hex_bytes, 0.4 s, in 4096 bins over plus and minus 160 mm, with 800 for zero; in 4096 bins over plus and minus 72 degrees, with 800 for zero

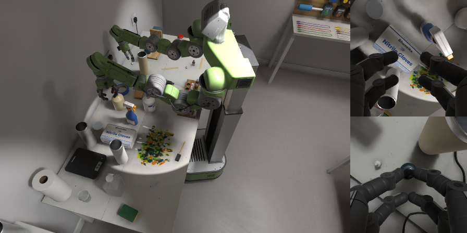R -357 1168 1413, 22 97 11, 45 0 -90, 9, tips 18 -12 147, 18 13 147, -18 6 145, -18 -8 145. L -374 969 832, 1 100 1, 89 -1 46, 28, tips 18 22 147, 18 -22 147, -18 -22 146, -18 22 146. Base. Camera 1328, 1 82 58, 100 -1 0

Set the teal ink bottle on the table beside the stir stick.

9057DB5FA800800800FFF800800800800800800800800800800800800800800800800800800C7A800800800800800800800800800800800800800800800
